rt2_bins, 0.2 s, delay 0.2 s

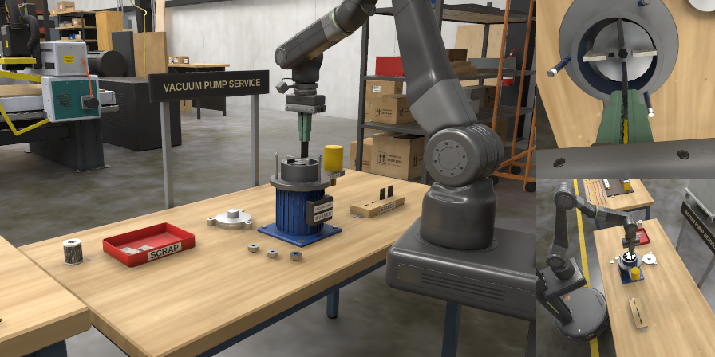R 522 -203 280, 0 0 -100, 97 -26 0, 4. Base. Camera -97 1036 514, 50 -83 -25, -86 -51 0

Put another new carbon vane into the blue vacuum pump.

0 128 128 125 128 128 128 255 128 128 128
